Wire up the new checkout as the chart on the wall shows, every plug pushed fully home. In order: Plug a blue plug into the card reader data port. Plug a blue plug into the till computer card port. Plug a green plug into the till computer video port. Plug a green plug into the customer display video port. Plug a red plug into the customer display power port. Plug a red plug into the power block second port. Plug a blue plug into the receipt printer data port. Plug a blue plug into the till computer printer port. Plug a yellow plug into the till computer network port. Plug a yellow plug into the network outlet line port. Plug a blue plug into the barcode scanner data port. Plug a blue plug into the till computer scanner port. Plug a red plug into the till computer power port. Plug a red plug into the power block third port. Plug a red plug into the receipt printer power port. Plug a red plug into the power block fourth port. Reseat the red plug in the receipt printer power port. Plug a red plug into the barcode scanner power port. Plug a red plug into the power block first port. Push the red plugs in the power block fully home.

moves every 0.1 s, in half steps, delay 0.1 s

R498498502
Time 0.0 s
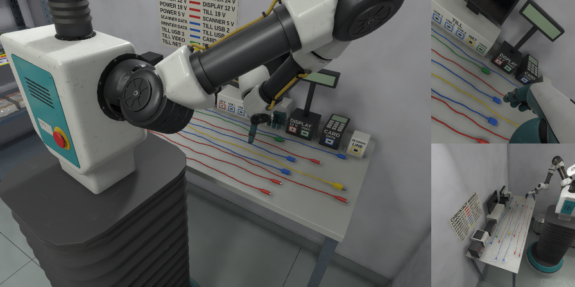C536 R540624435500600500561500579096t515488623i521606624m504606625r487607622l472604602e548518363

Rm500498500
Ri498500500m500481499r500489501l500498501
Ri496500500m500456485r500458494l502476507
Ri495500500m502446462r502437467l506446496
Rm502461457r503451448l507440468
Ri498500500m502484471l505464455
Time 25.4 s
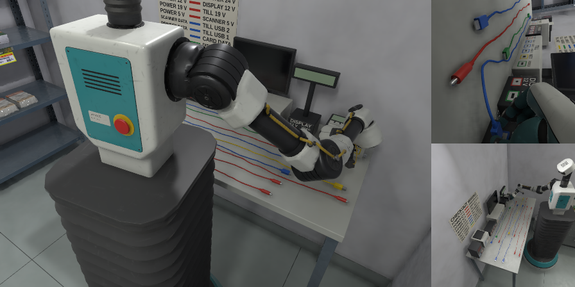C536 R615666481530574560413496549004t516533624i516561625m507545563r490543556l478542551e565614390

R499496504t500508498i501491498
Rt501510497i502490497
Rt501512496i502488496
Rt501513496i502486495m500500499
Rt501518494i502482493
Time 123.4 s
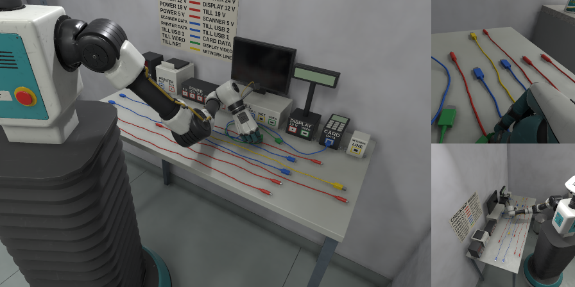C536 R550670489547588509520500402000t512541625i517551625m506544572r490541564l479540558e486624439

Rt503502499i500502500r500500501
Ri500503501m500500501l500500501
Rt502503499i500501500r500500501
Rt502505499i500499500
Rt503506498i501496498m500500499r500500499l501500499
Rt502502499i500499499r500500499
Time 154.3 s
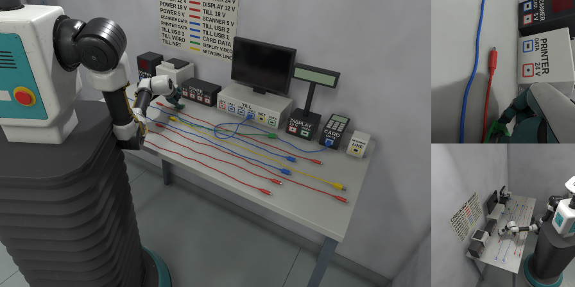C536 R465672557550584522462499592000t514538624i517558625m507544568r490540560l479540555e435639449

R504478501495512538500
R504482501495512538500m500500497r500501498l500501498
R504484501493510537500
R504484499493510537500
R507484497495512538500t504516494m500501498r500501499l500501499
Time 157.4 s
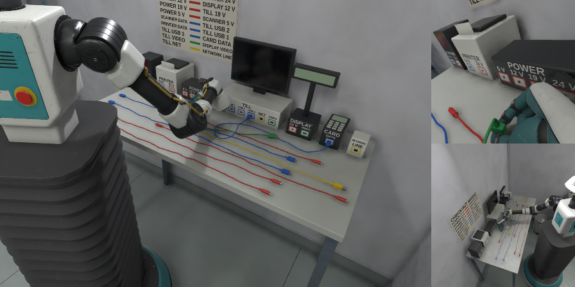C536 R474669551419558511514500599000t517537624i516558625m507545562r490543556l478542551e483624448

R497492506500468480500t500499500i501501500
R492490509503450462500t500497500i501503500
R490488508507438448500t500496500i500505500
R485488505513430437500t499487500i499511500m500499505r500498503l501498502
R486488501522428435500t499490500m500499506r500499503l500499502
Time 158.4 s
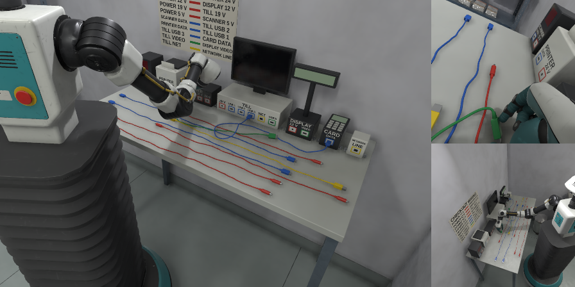C536 R473668552492599491422500563018t515524624i515570625m507544573r490541562l478540556e470621469

R493498493527436484500t500501500m499500501r500499504l501499503
R497496493520440491500t500505499i500495499r500499502l500499501
R499496496513448496500t501509498i501491498m500500497r500500498l500500498
R498496498508466499500t500512497i501489497r500500497l501500497
Rt500510498i501491498m500500497r500500497l501501497
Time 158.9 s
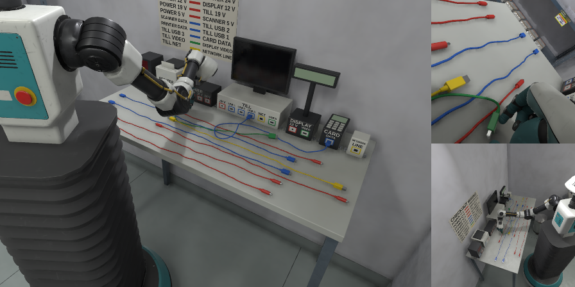C536 R473668552502600509402500520011t516528623i516565624m506544573r490540565l478539558e469619472

Rt499493502i499506502m500500503r500500503l500500503
Rt500496502i499504502m500500503r500500503l500500503
Rt500502500i500497500m500500499r500501500l500501500
Rt500504501i500497501m500500501r500500501l500500501
Ri500498501
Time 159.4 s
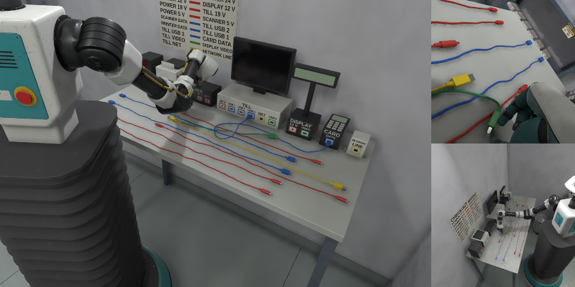C536 R473668552501599510401500513006t515532624i516562625m506544572r490541565l479540558e468619473

Rt500502501i500498501
Rt500504500i501495500
Rt500505500i501494500
Rt499505500i500494500
Rt499505500i500494500
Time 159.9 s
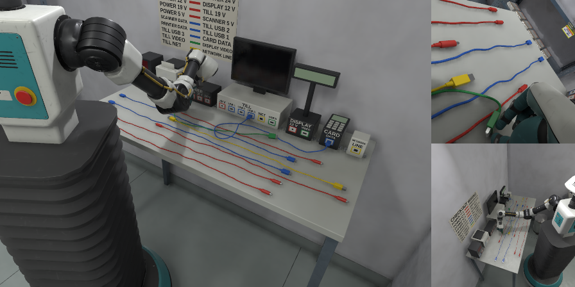C536 R473668552501599510401500513000t515538625i516556626m506544574r490540566l478539560e468619473

Rt500502499
Rt501508497i502491497m500500499r500500499l501500499
Rt501508498i501493498m500500497r500500497l501500497
Rt500506499i500497499
Rt501505499i500499500m500500498
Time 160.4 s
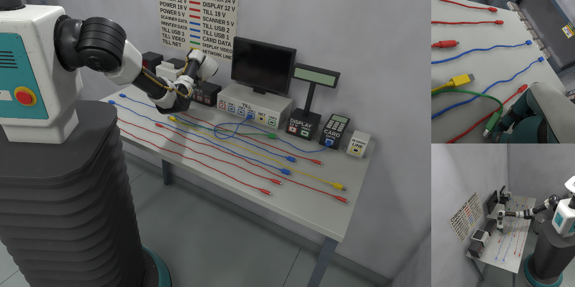C536 R473668552501599510401500513000t515540625i517550625m506544572r490540564l479539558e468619473

Rt501506499m499500500l500501500
Rt501506498i501497499m500500501l500500501
Ri501495498m500500499l500501500
Rr500501499l500500499
Rt501505498m500500498r500501498
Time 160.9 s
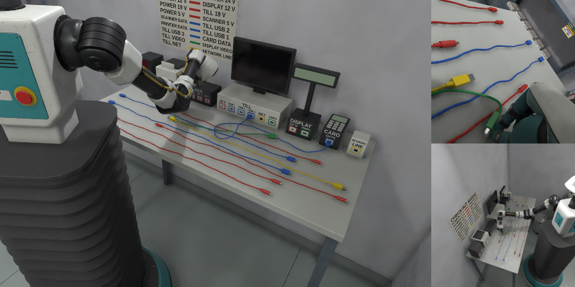C536 R473668552501599510401500513000t515541625i517552626m506544571r490540563l479540557e468619473

Rl500500499
Rm500500499l500500499
Rm500500499r500500499
Ri501495499
hold
Rt500504498
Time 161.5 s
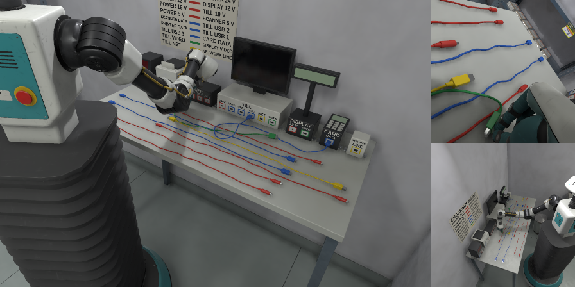C536 R473668552501599510401500513000t515541624i517553626m506544569r490541561l478540555e468619473

hold
Ri500496498
hold
hold
Rt501504499i501500500
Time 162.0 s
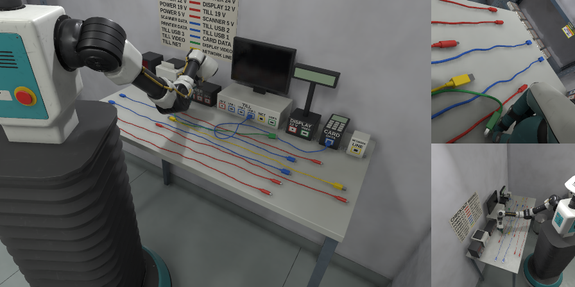C536 R473668552501599510401500513000t514539624i517550625m506544569r490541561l478540555e468619473

Rm500500501r500500501l501500501
Rm500500502
Rt500504499i500501500r500500502
Rl500500501
Rm500500501
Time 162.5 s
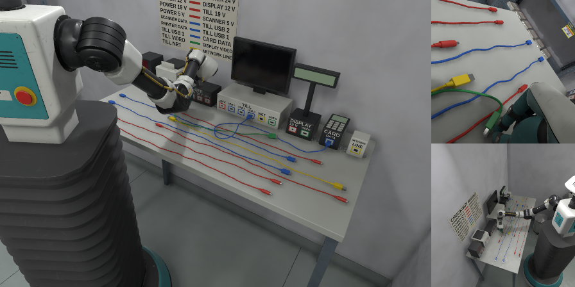C536 R473668552501599510401500513000t515539624i518550625m506544570r490541562l479540556e468619473

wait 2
Ri500501500r500500501
Rt500503498
hold
Rt500504499
Rt500505499i500500499m500500499r500500499
R500490500t500504499i500501500
R501478504t500497499i499508501m500500501r500499500l500500501
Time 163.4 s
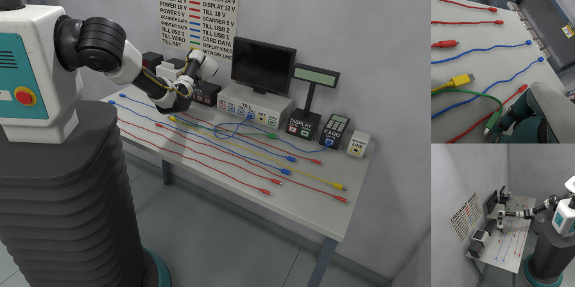C536 R473668552501599510401500513000t514539624i518549625m506544571r490541563l479540557e468619473

R503472507502506498500t500488500i499517502m500500503r500500502l500500502
R499474506507518493500t500485500i498521502m500500504
R494482501510526492500t500489500i497517500r500500502
R489488496512532490500t500496500i498506499m500500501l500499501
R489494496514534488500
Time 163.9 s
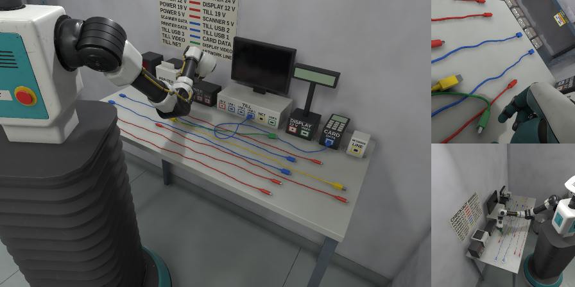C536 R473663553508599515404504529018t514524624i515571627m506544574r490540566l478539559e469623467

R486496498514534488500t501501500
R486496498514534488500
R486496498514534490500
R488496498514534490500t500501501
R488494498514532488500
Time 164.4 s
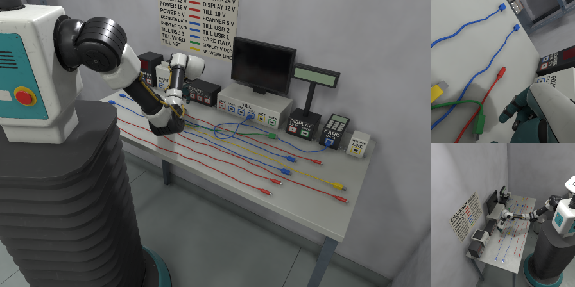C536 R470663553523595522418507557016t515525624i515569626m506544574r490540566l478539560e464631456

R486496498514532488500t500501500
R486496498512534488500
R488496500512534488500
R488496500514534488500
R488496498514534488500
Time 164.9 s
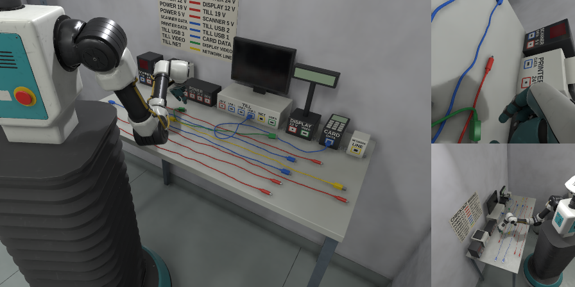C536 R469662553538590523437506578015t515526624i515569626m506544574r490540566l478539560e453636452

R488496498514534488500
R488496500512534488500
R488496500513534486500
R488496500512528488500
hold
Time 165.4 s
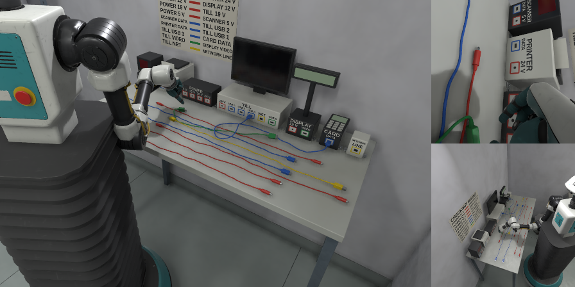C536 R467662553553583520464501593015t515526624i515569626m506544574r490540566l478539560e436639448

hold
hold
hold
R499502506495516503500t500496500i500504499
R500506512489530506500
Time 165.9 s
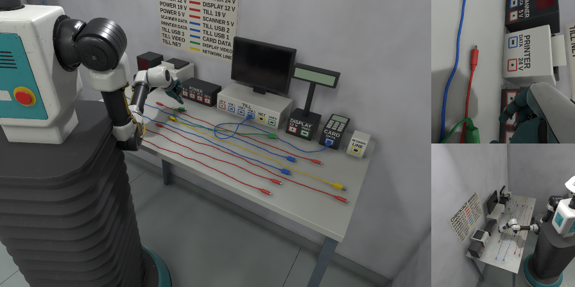C536 R467662553555581519467500595015t515526624i515569626m506544574r490540566l478539560e433639448

R499508516486538508500i500503500
R500508514487538506500
R501508514487538506500
R502508513489536506500
R502508513488536508500
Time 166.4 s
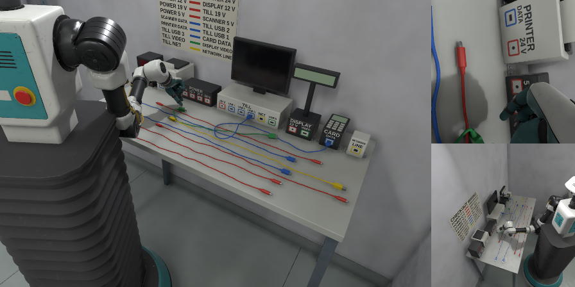C536 R467665557550586489503511599021t515522624i515573626m506543574r490540566l478539560e430634462

R502510513489534506500
R503506509493522503500
R500508502498510502500
R498506498
R496502497
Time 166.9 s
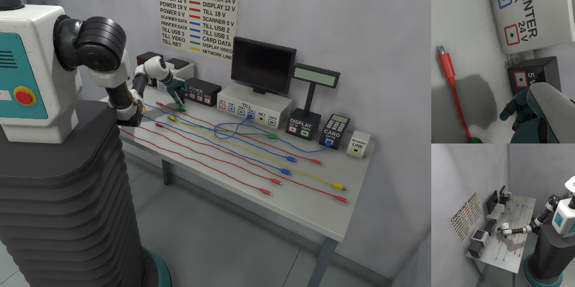C536 R468668558544587476519517597021t515522624i515573626m506543574r490540566l478539560e430630469

R497500493
R497500491
R498500489t501501501
R496500489
R496500489
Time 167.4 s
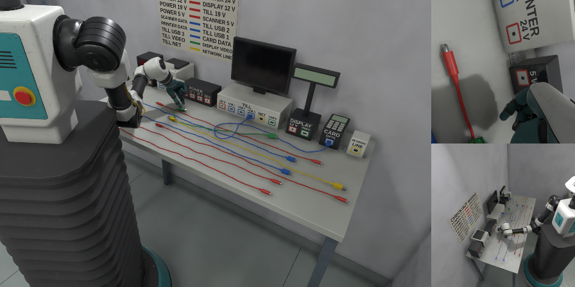C536 R467668556544587477519517597021t514522625i515573626m506543574r490540566l478539560e430631467

R496502489
R497504493t502502500
R498506498
R501504504t502502499
R501504508
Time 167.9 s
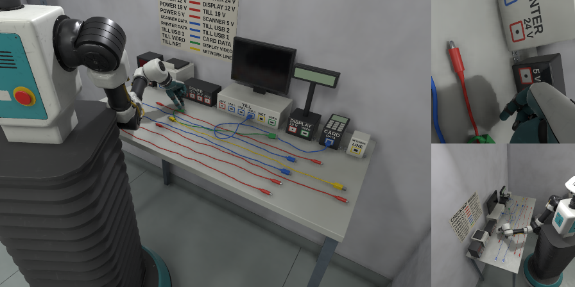C536 R467670556544587476519517597021t515522625i515573626m506543574r490540566l478539560e430631466

R500502512
R500504512
R502502513
R502502513
R501502508
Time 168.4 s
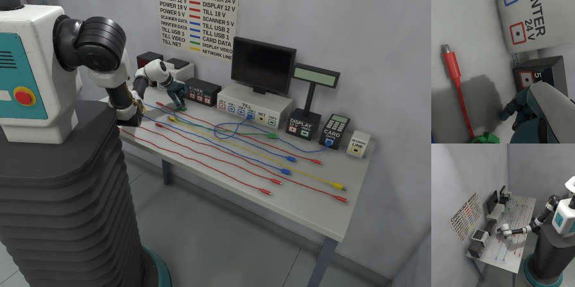C536 R468671559544587476519517597020t515523624i515573626m506543574r490540566l478539560e430630469

hold
R498502500i500501500
Ri500501500
Ri500501500
Rt500502500
hold
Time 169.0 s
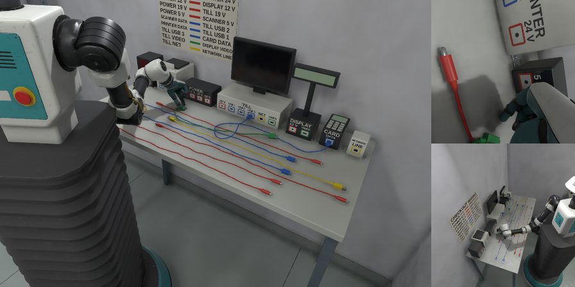C536 R468671560544587477519516597020t515523624i515571625m506543574r490540566l478539560e431629470

R498500498i500501500
R498496498
R498494498
R498490498
R498490498t501501500
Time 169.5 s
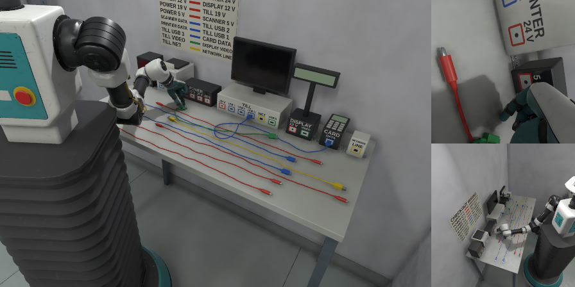C536 R468671560544587477519517597019t515524624i515572625m506543574r490540566l478539560e431629470

Ri499501500
hold
Rt501500500i500501500
Rt501499500
R496496497498498500500t501500500i500501500
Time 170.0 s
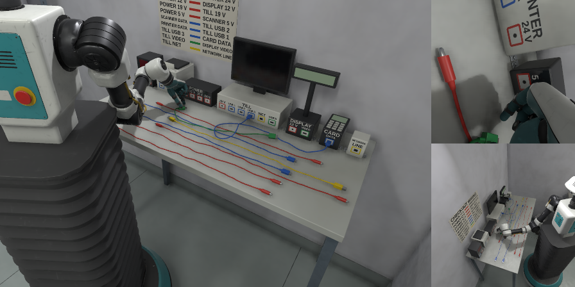C536 R468670560544587477519517597019t515524624i515573625m506543574r490540566l478539560e431629470

R494498497495488495500t500504500i500497500m500500499l501500499
R493498495492478488500t500509499i501492499m500500497r500500497l501500497
R491500492491474484500t500512497i501490498m500500497
R489502492493472484500t500506498i500496499m500500497r500500497l501500497
R489502492492472486500t501505498i501497499m500500497r500500497l501501497
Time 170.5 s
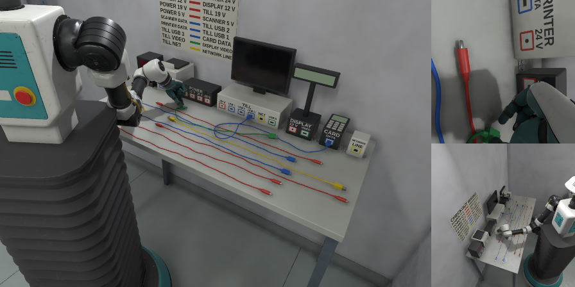C536 R467671559556581480504522597006t515533622i516565624m506543571r491540563l479539557e429630468

R492500490492472486500t501499500i500501500m500500497
R494500491493472484500t501502500i500498500m500500497r499500497l500500498
R494500491495472485500t501505499i500495499m500500497r499500497l500500498
R495500491498482489500i501493499m500500497l500500498
R497498491m500500497r500501498l500501498
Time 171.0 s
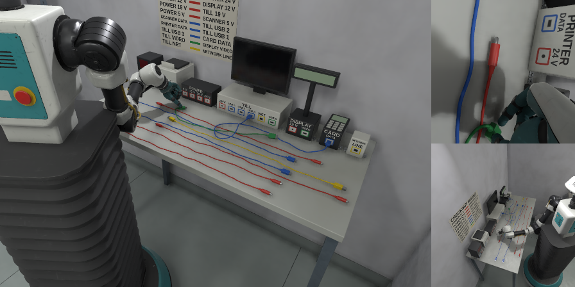C536 R466671557568572490485528595001t516537622i516561623m506543566r490540558l479540553e426633463

R499498494504500501500t500503500i500497500m500501498
R499498494t500500501i499500500m500501498l500501499
R499498494504500501500m500501499r500502499l500501500
Ri500499500m500501500
Rt500498501i500500501m500500502r500501501l500500501
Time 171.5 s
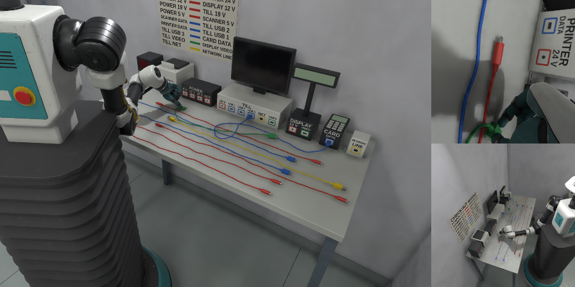C536 R466671556568573492484526595001t515536623i516561624m507545563r490542557l478541552e426634461

Rm500499503r500500502l500499502
Ri500499500m500499503r500499502
Rt500494501i499503500m500499505r500499504l500499504
Rt500493501
Rt500493501i499502501m500500503
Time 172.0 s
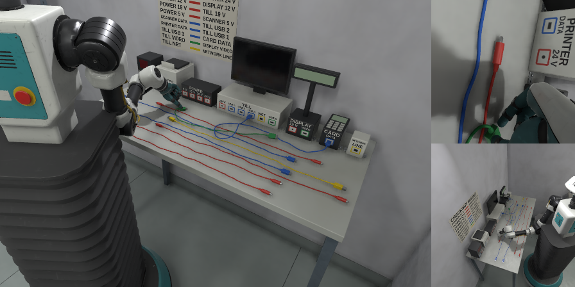C536 R466671556568573492484526595006t514532624i515563625m507543568r490541561l478540555e426634461

Rm500500502r500500502l501500502
Rt501498501m500500502r500500502
Rm500500502r500500502l500500502
Rm500500502r500500502l500500502
Rt501501500m500500502
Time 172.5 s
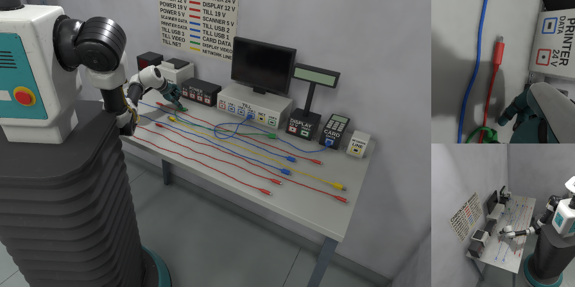C536 R466671556568573492484526595011t514527625i515564626m507543572r490541564l478540559e426634461

R498496498m499500502r500499501
R498492498t502502500m499501502r500499501
R498490498
Rt501502499
R498494500
